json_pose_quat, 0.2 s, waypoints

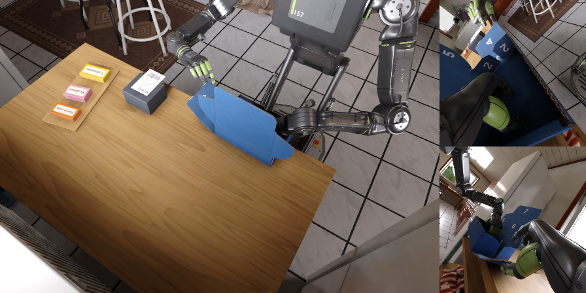R 346 -237 91, 30 72 -63, 24 58 78, 31, tips 15 14 125, 15 78 126, 7 43 74, -10 40 66, -22 39 59. L 411 34 18, 9 -1 -100, 3 100 0, 30, tips 15 -15 125, 15 -77 126, 6 -44 74, -10 -40 66, -22 -39 59. Base. Camera 981 212 918, -44 -28 -85, -54 84 0
{"right": {"position": [0.346, -0.237, 0.091], "rotation": [0.084, 0.173, 0.886, 0.422], "gripper": 0.031, "thumb": [0.015, 0.014, 0.125], "index": [0.015, 0.078, 0.126], "middle": [0.007, 0.043, 0.074], "ring": [-0.010, 0.040, 0.066], "little": [-0.022, 0.039, 0.059]}, "left": {"position": [0.411, 0.034, 0.018], "rotation": [0.047, 0.017, 0.999, -0.002], "gripper": 0.030, "thumb": [0.015, -0.015, 0.125], "index": [0.015, -0.077, 0.126], "middle": [0.006, -0.044, 0.074], "ring": [-0.010, -0.040, 0.066], "little": [-0.022, -0.039, 0.059]}, "base": [0.000, 0.000, 0.000]}

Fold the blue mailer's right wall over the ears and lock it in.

{"right": {"position": [0.355, -0.212, 0.125], "rotation": [0.076, 0.163, 0.897, 0.403], "gripper": 0.030, "thumb": [0.015, 0.016, 0.125], "little": [-0.021, 0.039, 0.060]}, "left": {"position": [0.410, 0.035, 0.002], "rotation": [0.043, 0.016, 0.999, 0.000], "gripper": 0.027, "thumb": [0.016, -0.021, 0.124], "index": [0.014, -0.082, 0.126], "middle": [0.006, -0.044, 0.073], "ring": [-0.010, -0.041, 0.065], "little": [-0.021, -0.039, 0.059]}}
